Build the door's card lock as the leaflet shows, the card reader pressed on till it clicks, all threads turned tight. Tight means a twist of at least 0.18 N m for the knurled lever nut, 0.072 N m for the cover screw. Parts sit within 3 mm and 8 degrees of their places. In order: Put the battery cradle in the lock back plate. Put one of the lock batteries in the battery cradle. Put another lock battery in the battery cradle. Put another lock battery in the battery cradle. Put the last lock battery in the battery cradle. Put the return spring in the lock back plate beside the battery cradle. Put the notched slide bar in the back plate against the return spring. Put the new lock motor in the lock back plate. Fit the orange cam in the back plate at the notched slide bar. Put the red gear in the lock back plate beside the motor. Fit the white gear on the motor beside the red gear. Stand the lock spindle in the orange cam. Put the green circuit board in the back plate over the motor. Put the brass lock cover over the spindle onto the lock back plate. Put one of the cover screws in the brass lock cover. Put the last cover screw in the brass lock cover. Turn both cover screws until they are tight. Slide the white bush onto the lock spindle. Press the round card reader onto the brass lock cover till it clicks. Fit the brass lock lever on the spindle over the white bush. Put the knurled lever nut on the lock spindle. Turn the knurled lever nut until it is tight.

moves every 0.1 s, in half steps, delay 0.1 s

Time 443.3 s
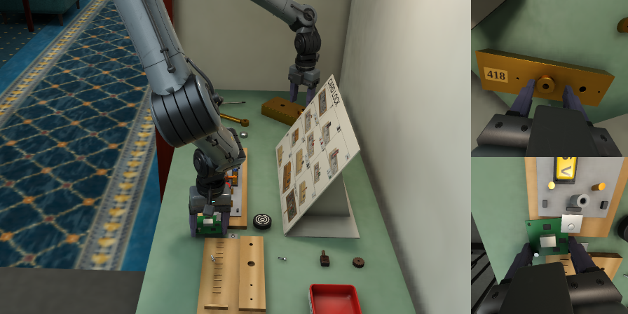C533 R484705486496600501598504520068e480586425 L558687633500600500425500566055e494580631

hold
hold
R561498495499480488500
hold
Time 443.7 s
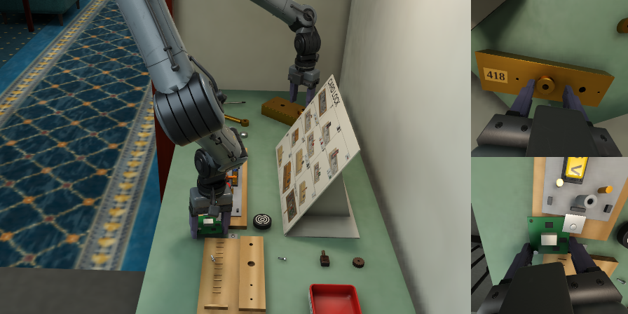C533 R484705486495600501596504528069e481586425 L558687633500600500425500566055e494580631

hold
R547498496499496488500
R530498497498512490500
R514498498498526490500
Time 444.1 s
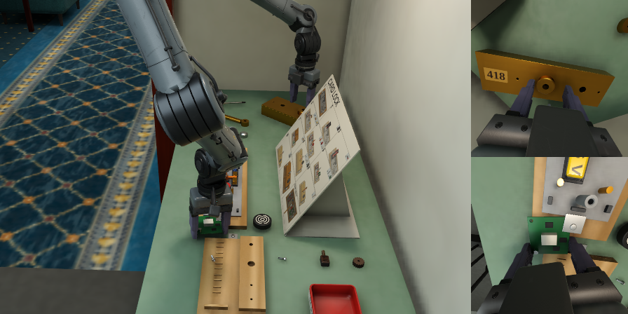C533 R485705485496600500596504528068e481586425 L558687633500600500425500566055e494580631

R497498501499532493500e483502489
R480498504502524496500
R464498500502514501500
R450498497500508504500
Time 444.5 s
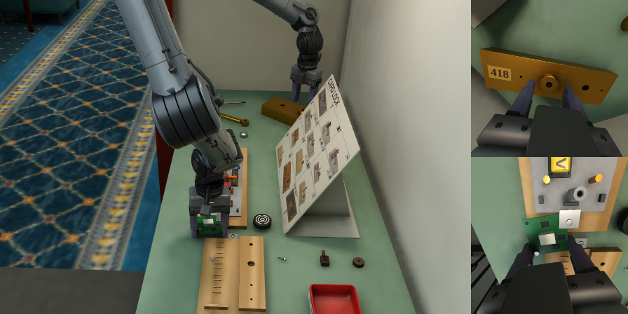C533 R484705485499600500599501512065e478587424 L560687633500600500425500566055e495580632

R436500495501508507500
R432500493
R431500495
hold
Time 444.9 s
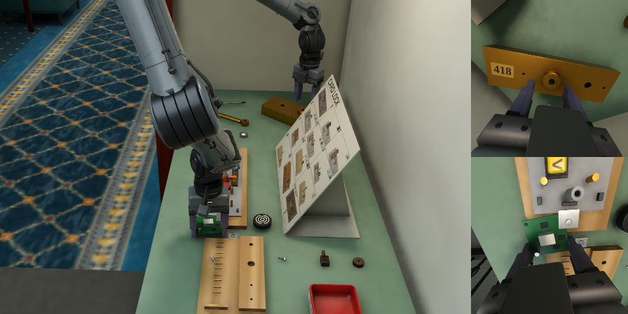C533 R484705485500600500600500509065e477587423 L562686633501600500425500566055e495580632

R429500494500504509500
hold
R429500494500504509500
hold
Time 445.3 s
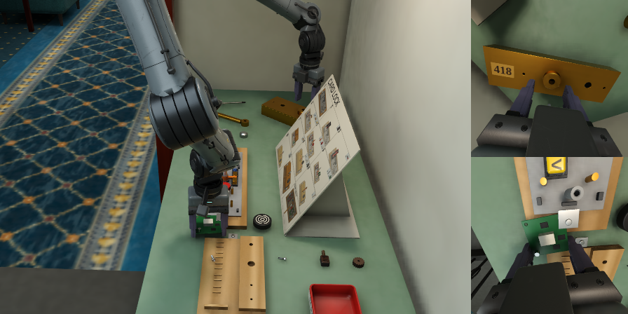C533 R484705485500600500600500508065e476587423 L562686633501600500425500566055e494580632

R429500494498504508500
hold
R429500494500504509500
hold
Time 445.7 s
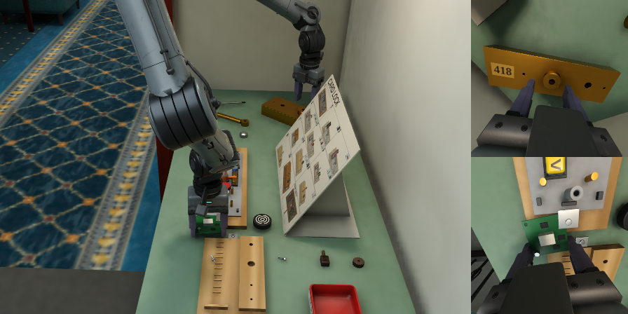C533 R484705485500600500600500506065e476587423 L562686633501600500425500566055e494580632

R428498495498504508500
hold
R428500495500504509500
hold
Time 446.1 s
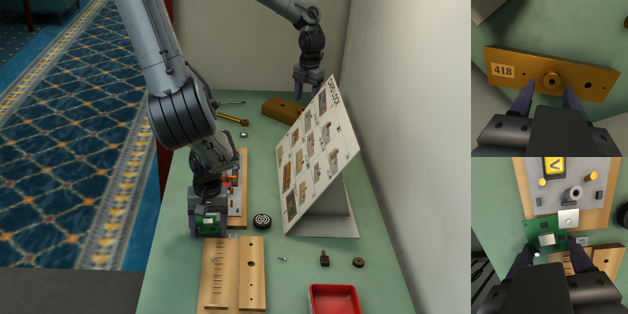C533 R484705486500600501600500505065e475587423 L562686633501600500425500566055e494580632

R428498495497504510500
hold
R428498495499504511500
hold
R428498495499504511500
hold
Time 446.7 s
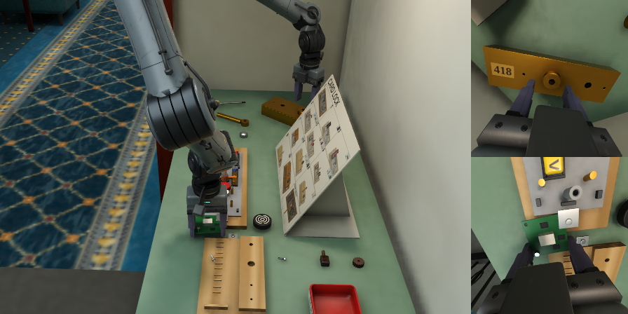C533 R484705486501600501600499503065e475587423 L562686633501600500425500566055e494580632

R428498495499504511500
hold
R428498497499504511500
hold
R428498497499504511500
hold
R428498497499504511500
hold
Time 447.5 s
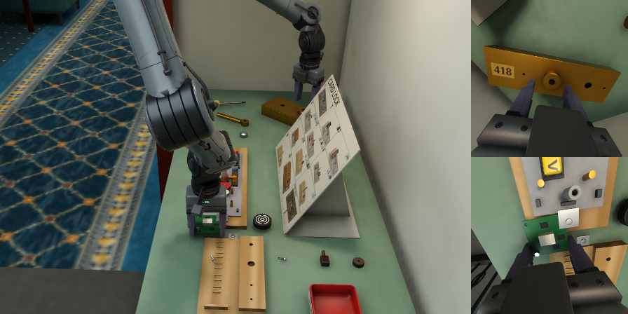C533 R483705486501600500600499500065e474588423 L562686633501600500425500566055e494580632

R428498497499504511500
hold
hold
R429498498499504511500
hold
R428498500499504511500
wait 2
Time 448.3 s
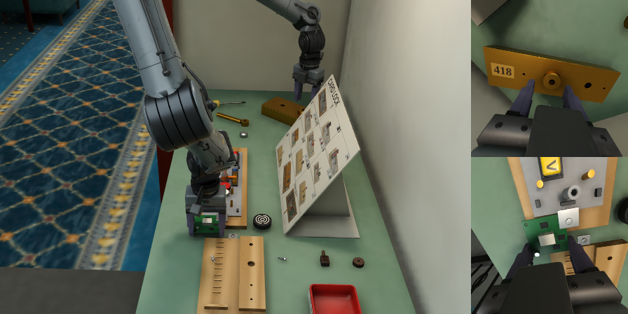C533 R483705486501600500600499498065e474588423 L562686633501600500425500566055e494580632

R428498500499504511500
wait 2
R428498500499504511500
hold
R428498500
R428498500499504511500
hold
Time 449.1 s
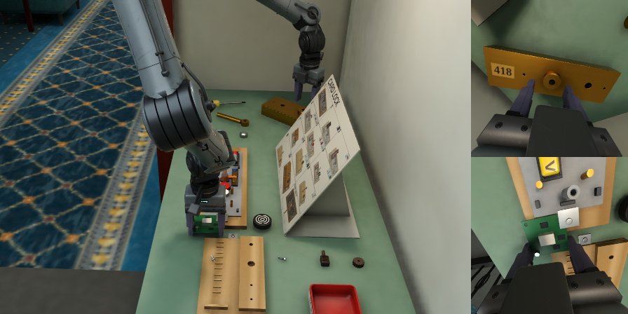C533 R483705486501600500600499496065e474588423 L562686633501600500425500566055e494580632

R428498502
hold
R428498502501502512500
hold
R430498501499502511500
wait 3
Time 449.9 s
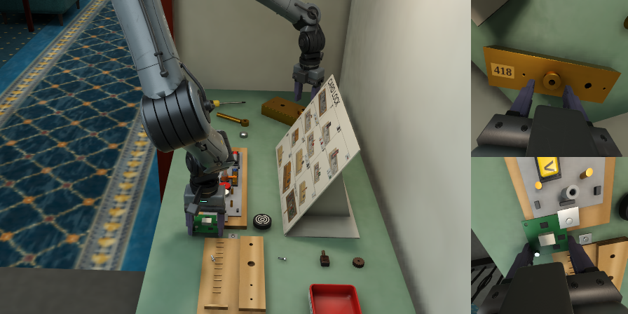C533 R482705486501600500600499494065e473588423 L562686633501600500425500566055e494580632

hold
hold
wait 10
R426498501501500512500
R420496503501504512500
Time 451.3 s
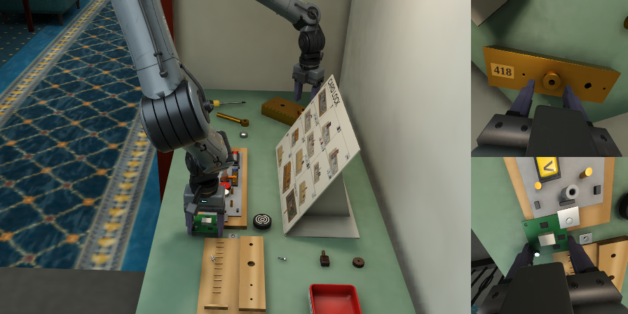C533 R482705486501600500600499493065e473588423 L562686633501600500425500566055e494580632

hold
hold
R420496503
hold
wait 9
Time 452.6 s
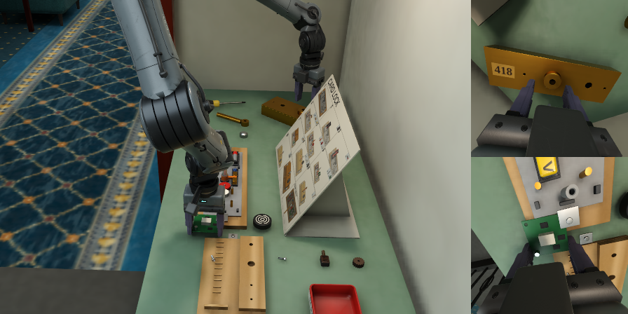C533 R482705486501600501600500491065e473588423 L562686633501600500425501566055e494580632

hold
hold
hold
hold
hold
hold
hold
R420496503499502511500
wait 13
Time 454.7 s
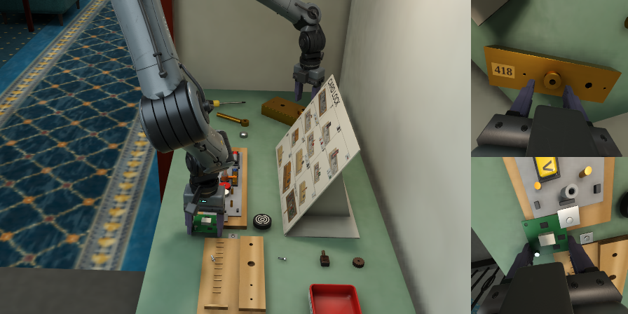C533 R482705486501600501600500491065e472588423 L562686633501600500425501566055e494580632

R419496504501502512500
hold
hold
hold
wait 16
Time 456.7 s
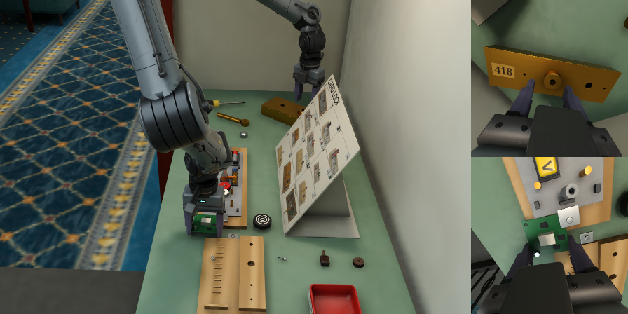C533 R482705486501600501599499490065e472588423 L562686633501600500425501566055e494580632

hold
hold
R421496505501502512500
hold
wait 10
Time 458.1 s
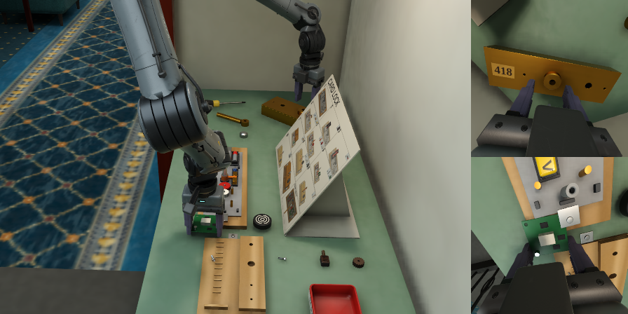C533 R482705486502600500599498490065e472588422 L562686633501600500425501566055e494580632

hold
hold
hold
R421496505
R419496504501502512500
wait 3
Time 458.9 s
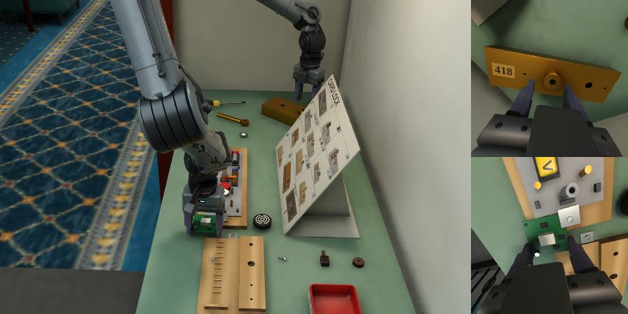C533 R481705486501600501599499489065e472588422 L562686633501600500425501566055e494580632

hold
hold
hold
R419496504501502512500
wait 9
R421496505501502512500
hold
hold
hold
hold
hold
hold
R420496507
hold
hold
hold
R421496505501502512500
hold
hold
hold
hold
hold
R420496507
hold
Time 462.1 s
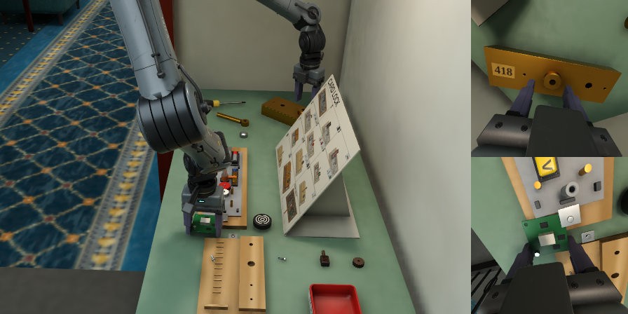C533 R481705486501600501599499488065e472589422 L562686633501600500425501566055e494580632

hold
hold
hold
hold
hold
hold
hold
hold
hold
hold
hold
R420496507501502512500
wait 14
R420496507
hold
hold
hold
hold
hold
hold
hold
hold
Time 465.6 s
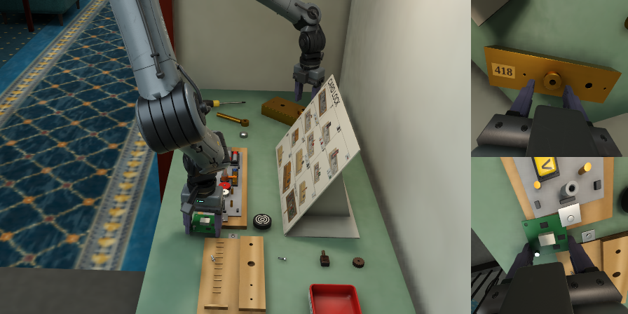C533 R481705486501600501599499486065e471589422 L562686633501600500425501566055e494580632

hold
R420496507501502512500
hold
R419496509
hold
hold
R419496509501502512500
hold
hold
hold
hold
hold
hold
R419496509501502512500
hold
hold
hold
hold
hold
hold
R419496509501502512500
hold
hold
hold
hold
hold
hold
R419496509501502512500
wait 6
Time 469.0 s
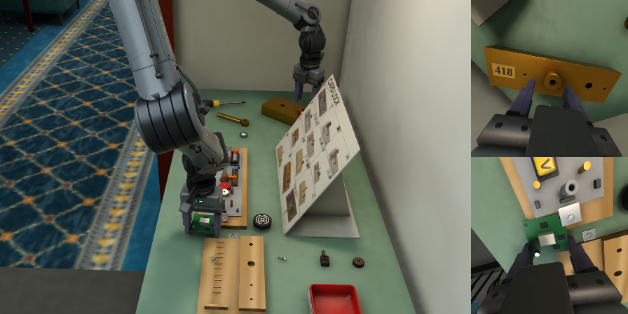C533 R480705486501600500599499484065e471589422 L562686633501600500425501566055e494580632

R419496509501502512500
hold
hold
hold
hold
hold
hold
R419496509501502512500
hold
hold
hold
hold
hold
hold
R419496509501502512500
hold
hold
hold
hold
hold
hold
R419496511501502512500
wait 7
R420496512501502512500
hold
hold
hold
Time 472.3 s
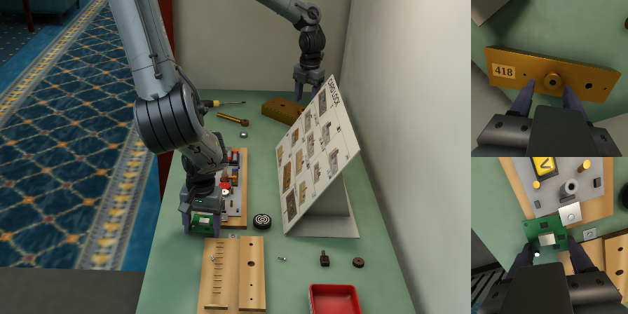C533 R480705486501600500598499483065e470589422 L562686633501600500425501566055e494580632

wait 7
R420496512501502512500
hold
hold
hold
hold
hold
R420496512501502512500
hold
hold
hold
hold
hold
R420496512501502512500
hold
hold
hold
hold
hold
R420496512501502512500
hold
hold
hold
hold
hold
R422496512501502512500
hold
hold
hold
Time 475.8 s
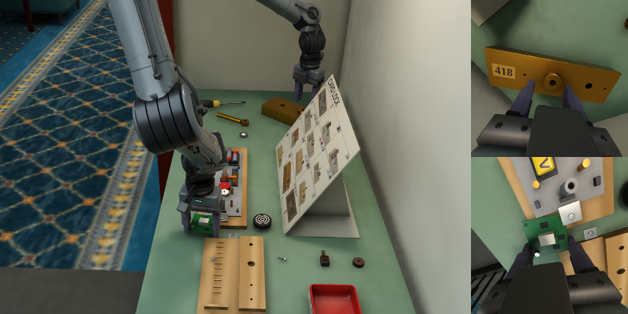C533 R480705486501600500598499481065e470589422 L562686632501600500425501566055e494580632

hold
hold
R422496512501502512500
hold
hold
hold
hold
hold
R422496512501502512500
hold
hold
hold
hold
hold
R422496512503502513500
hold
hold
hold
R422496512501502512500
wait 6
R422496512
R422496512501502512500
hold
hold
hold
hold
R422496512503502513500
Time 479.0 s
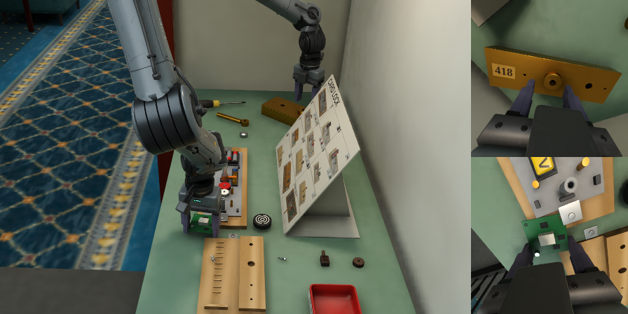C533 R480705486501600500598499480065e470589422 L562686633501600500425501566055e494580632

hold
hold
hold
hold
hold
R422496512501502512500
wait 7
R421496514503502513500
hold
hold
hold
hold
hold
R421496514501504512500
hold
hold
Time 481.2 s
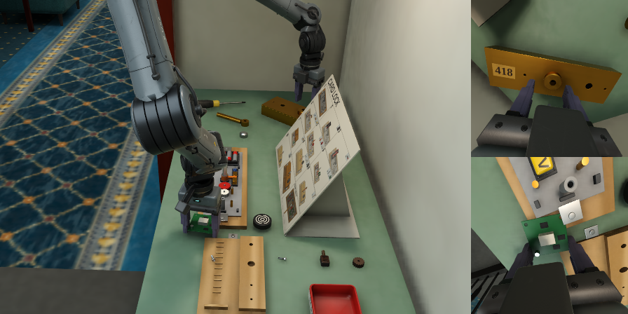C533 R479705486501600500598499478065e469589422 L562686632501600500425501566055e494580632

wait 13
R421496514503502513500
hold
hold
hold
hold
hold
hold
R421496514503502513500
hold
hold
hold
hold
hold
hold
R421496514503502513500
hold
hold
hold
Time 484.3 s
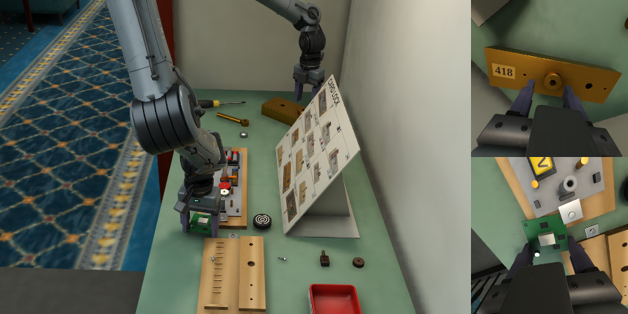C533 R479705486501600500597499477065e469589422 L562686632501600500425501566055e494580632

hold
hold
hold
R423496515503502513500
hold
hold
hold
hold
hold
R423496515
hold
hold
R423496515503502513500
hold
hold
hold
hold
hold
R423496515
hold
hold
R423496515503502513500
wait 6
R423496515504502511500
hold
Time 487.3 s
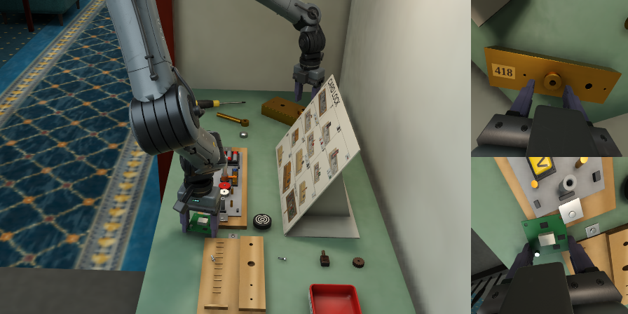C533 R479705486501600500597499475065e469589422 L562686632501600500425501566055e494580632

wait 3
R422496517503502513500
hold
Re490502502
hold
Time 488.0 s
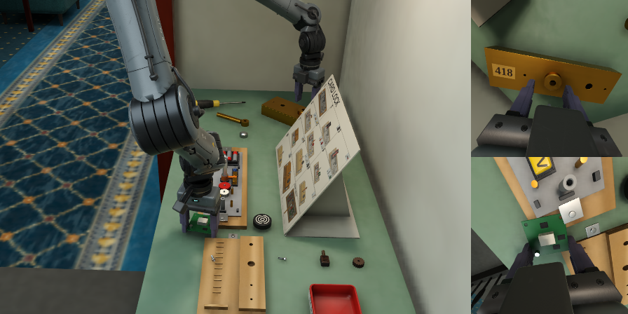C533 R479705487501600500597499475065e469589422 L562686632501600500425501566055e495580631

hold
hold
R422496517503502513500
hold
hold
hold
hold
hold
R422496517503502513500
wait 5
R422496517503502513500
hold
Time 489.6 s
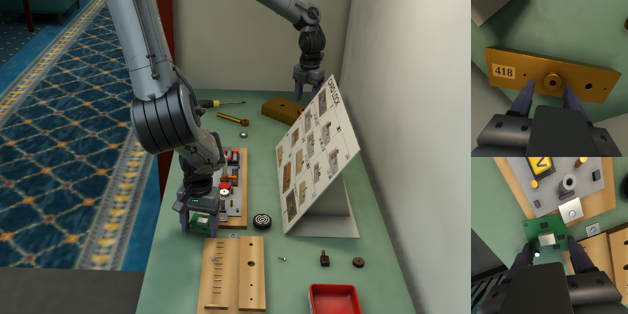C533 R479705487501600500597499474065e469589422 L562686632501600500425501566055e495580631

hold
hold
hold
hold
R422496517503502513500
hold
hold
hold
hold
hold
R422496517503502513500
hold
hold
hold
hold
hold
R422496517503502513500
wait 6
R424496518503502513500
hold
hold
hold
hold
hold
R424496518
hold
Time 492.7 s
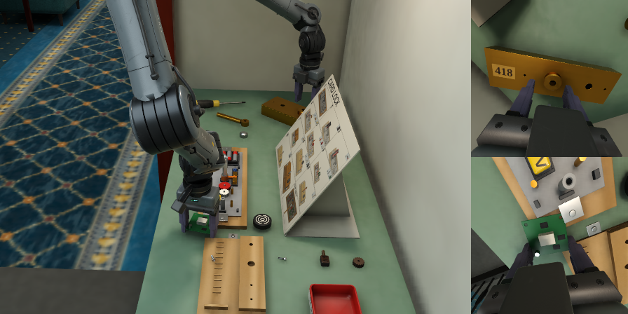C533 R478705487501600500596499473065e469589422 L562686632501600500425501566055e495580631

R424496518503502513500
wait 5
R424496518
R424496518504502511500
hold
hold
hold
R423496520503502513500
hold
hold
hold
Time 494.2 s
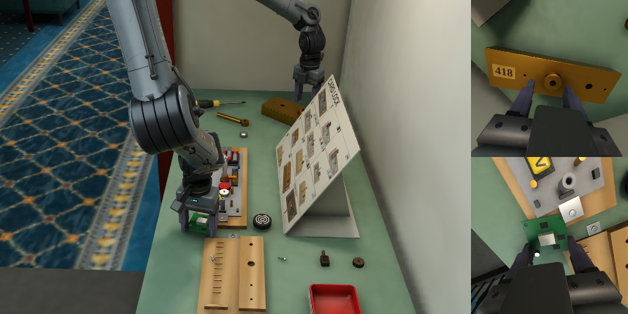C533 R478705487501600500596499472065e469589422 L562686632501600500425501566055e495580631

hold
hold
R423496520503502513500
hold
hold
hold
hold
hold
R423496520503504513500
hold
hold
hold
hold
R423496520
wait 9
R423496520
hold
hold
hold
hold
hold
hold
R423496520504504511500
hold
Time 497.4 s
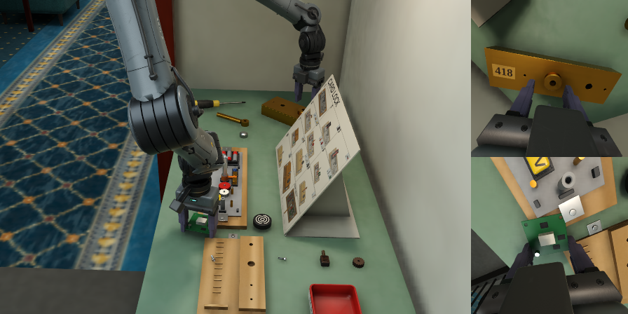C533 R478705487501600500596499470065e468589422 L562686632501600500425501566055e495580631

hold
hold
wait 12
R422496521
hold
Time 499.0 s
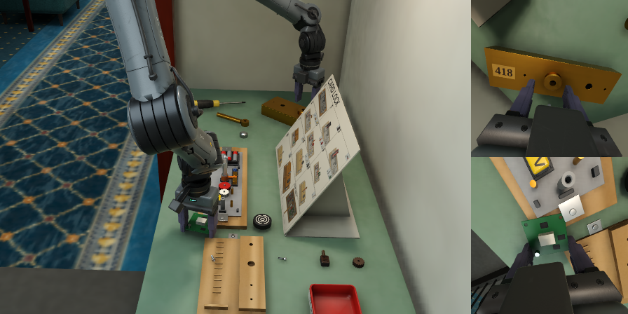C533 R478705487501600500595499469065e468589422 L562686632501600500425501566055e495580631

hold
R422496521503502513500
hold
hold
hold
hold
hold
hold
R424496522503502513500
hold
hold
hold
hold
hold
hold
R424496522503502513500
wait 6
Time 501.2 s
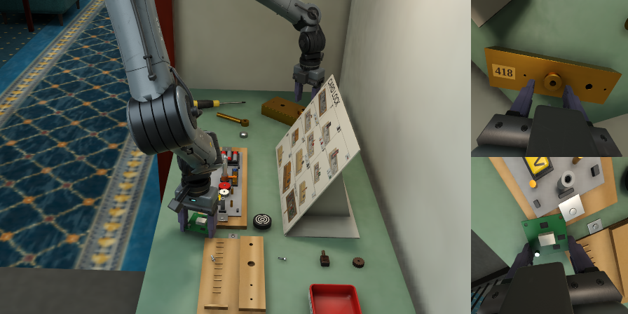C533 R477705487501600500595499468065e468590422 L562686632501600500425501566055e495580631

R424496522504502513500
hold
hold
R424496522505502512500
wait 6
R424496522
hold
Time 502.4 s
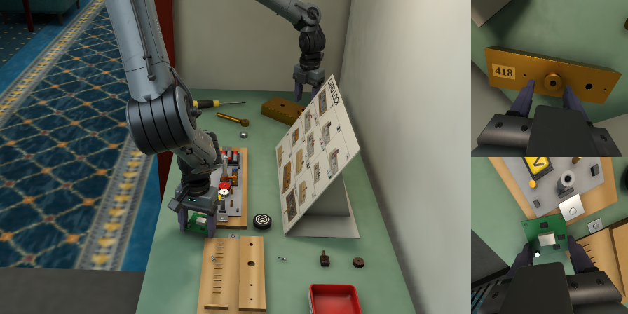C533 R477704487501600500595499468065e467590422 L562686632501600500425501566055e495580631

R424496522503502513500
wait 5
R424496522505502512500
hold
hold
hold
hold
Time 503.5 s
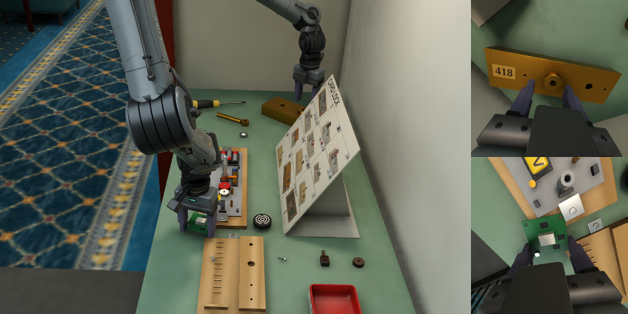C533 R477704487501600500594499467065e467590422 L562686632501600500425501566055e495580631

hold
hold
hold
hold
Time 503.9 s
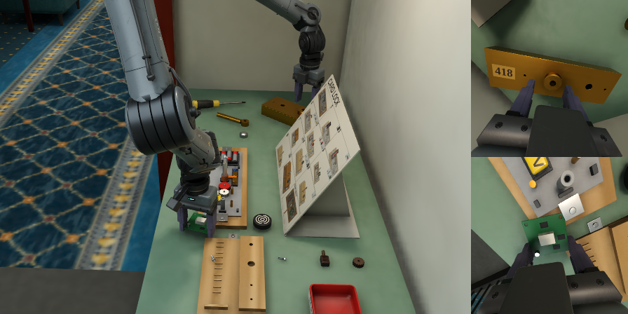C533 R477704487502600499594498467065e467590422 L562686632501600500425501566055e495579631

hold
hold
R426498523
R426498523503500513500
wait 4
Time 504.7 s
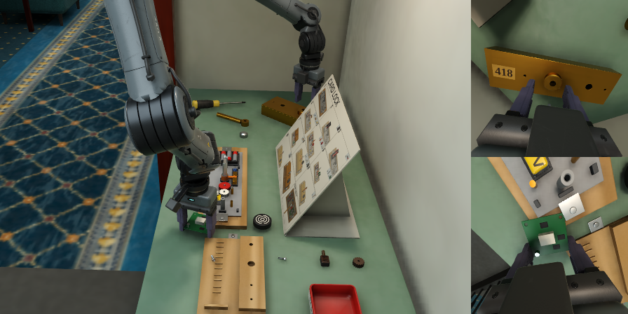C533 R477704487502600500594498466065e467590422 L562686632501600500425501566055e495580631

R426498523
hold
R426498523504500513500
hold
hold
hold
R426498523503500513500
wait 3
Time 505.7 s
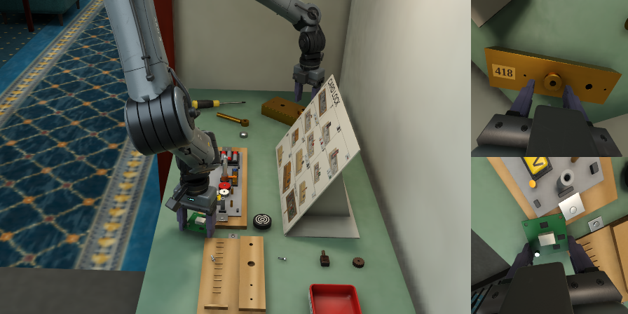C533 R477704487502600500594498465065e467590422 L562686632501600500425501566055e495580631

hold
hold
hold
R426498523504500513500
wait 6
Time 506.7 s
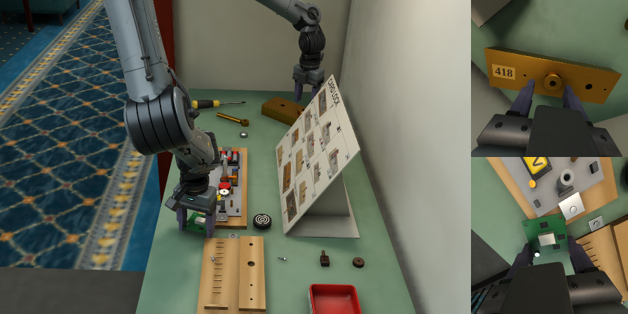C533 R477704487502600499593498464065e467590422 L562686632501600500425501566055e495580631

hold
hold
hold
hold
hold
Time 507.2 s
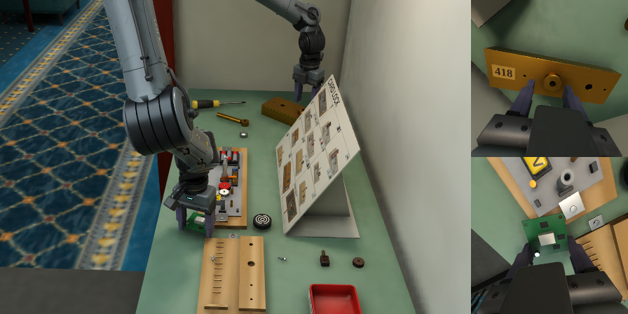C533 R476704487502600499593498463065e466590422 L562686632501600500425501566055e495580631

hold
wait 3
R430502523
R449502517503500508500
hold
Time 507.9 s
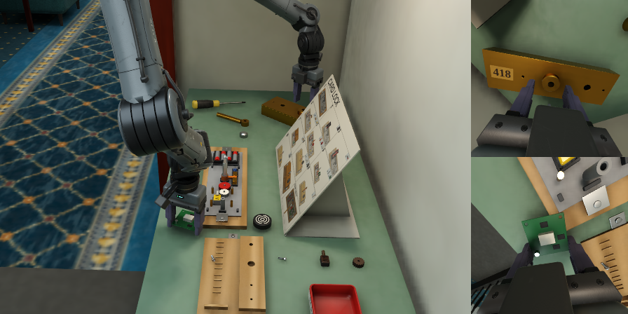C533 R467704490496600502593504465065e465590423 L559687633500600500425500566055e495579631

R508500497
hold
R497500501
hold
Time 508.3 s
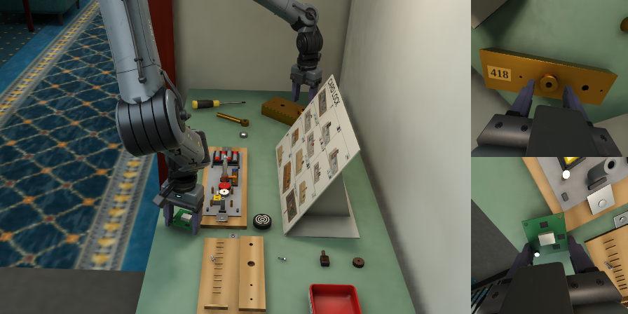C533 R467704490496600501593504464065e465591423 L560687633500600500425500566055e495579631

hold
hold
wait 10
R503478504
R509458509500498500500
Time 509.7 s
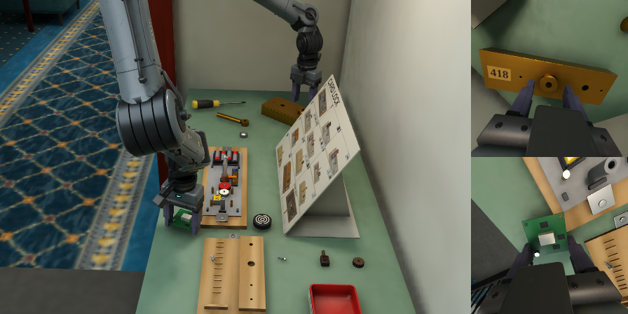C533 R467704490496600501593504464065e465591423 L560687633500600500425500566055e495580631

R529448526504490497500
R550446543502480496500
R565450557503476495500e543508530
R569460564503474495500e548510542
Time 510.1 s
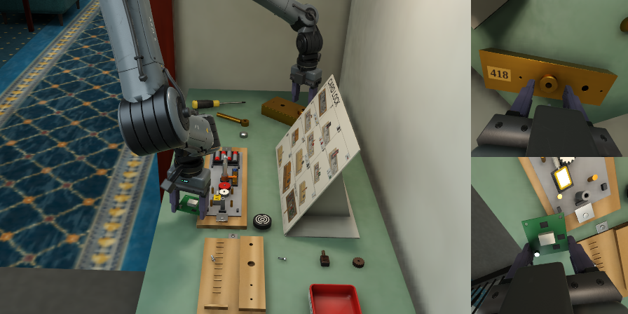C533 R474693495498600502596503471065e467589422 L560687633500600500425500566055e495580631

R571488563503472495500
R566518560503474495500
R546536543504482496500
R521538520
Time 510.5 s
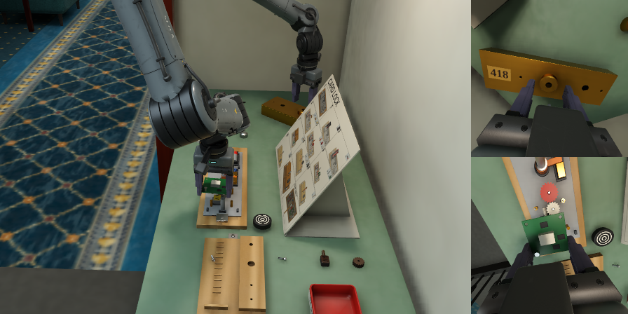C533 R489691509501600504600499491065e478592433 L560687633500600500425500566055e494580631

R505524503501498498500
R500508500
hold
hold
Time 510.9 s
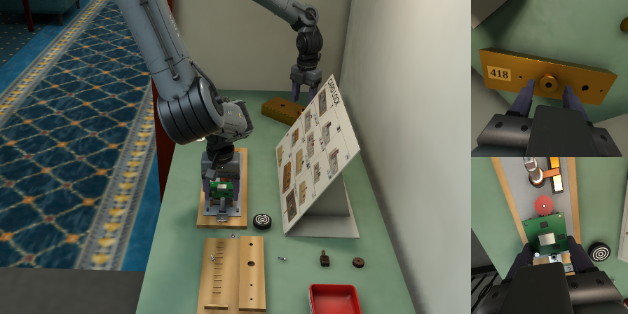C533 R492696511503600506600498495065e479593437 L560687633500600500425500566055e494580631

hold
R500504500
R500508500
R500508500500498500500
R500508500
